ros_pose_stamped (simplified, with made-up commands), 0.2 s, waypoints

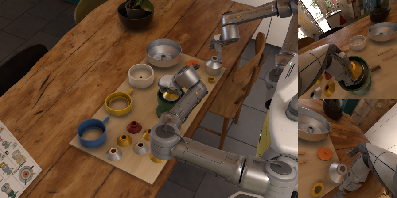R 375 -645 129, 0 0 -100, 42 -91 0, 104, tips 9 -11 133, 25 111 135, 7 113 135, -11 44 72. L 539 -282 165, -6 -23 -97, -97 26 0, 21, tips 15 -24 122, 17 -76 123, 7 -47 73, -11 -45 65. Base. Camera 314 924 1396, 18 -67 -72, -97 -25 -1
right_pose: {position: {x: 0.3749, y: -0.6446, z: 0.1290}, orientation: {x: 0.976, y: 0.217, z: -0.002, w: 0.001}}
right_gripper: {position: 0.1037}
right_thumb: {thumb_x: 0.0087, thumb_y: -0.0106, thumb_z: 0.1328}
right_index: {index_x: 0.0253, index_y: 0.1112, index_z: 0.1353}
right_middle: {middle_x: 0.0066, middle_y: 0.1129, middle_z: 0.1353}
right_ring: {ring_x: -0.0111, ring_y: 0.0437, ring_z: 0.0717}
left_pose: {position: {x: 0.5394, y: -0.2823, z: 0.1647}, orientation: {x: 0.603, y: -0.788, z: 0.074, w: 0.097}}
left_gripper: {position: 0.0209}
left_thumb: {thumb_x: 0.0154, thumb_y: -0.0245, thumb_z: 0.1224}
left_index: {index_x: 0.0172, index_y: -0.0762, index_z: 0.1231}
left_middle: {middle_x: 0.0069, middle_y: -0.0471, middle_z: 0.0734}
left_ring: {ring_x: -0.0106, ring_y: -0.0446, ring_z: 0.0647}
base: {forward: 0.0000, left: 0.0000, turn_left: 0.000}

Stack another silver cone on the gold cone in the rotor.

right_pose: {position: {x: 0.3749, y: -0.6446, z: 0.1291}, orientation: {x: 0.976, y: 0.217, z: -0.002, w: 0.000}}
right_thumb: {thumb_x: 0.0092, thumb_y: -0.0098, thumb_z: 0.1329}
right_index: {index_x: 0.0248, index_y: 0.1129, index_z: 0.1343}
right_middle: {middle_x: 0.0063, middle_y: 0.1130, middle_z: 0.1350}
right_ring: {ring_x: -0.0111, ring_y: 0.0437, ring_z: 0.0718}
left_pose: {position: {x: 0.5393, y: -0.2824, z: 0.1648}, orientation: {x: 0.603, y: -0.788, z: 0.073, w: 0.097}}
left_gripper: {position: 0.0224}
left_thumb: {thumb_x: 0.0152, thumb_y: -0.0234, thumb_z: 0.1223}
left_index: {index_x: 0.0172, index_y: -0.0782, index_z: 0.1231}
left_middle: {middle_x: 0.0069, middle_y: -0.0471, middle_z: 0.0794}
left_ring: {ring_x: -0.0106, ring_y: -0.0436, ring_z: 0.0707}
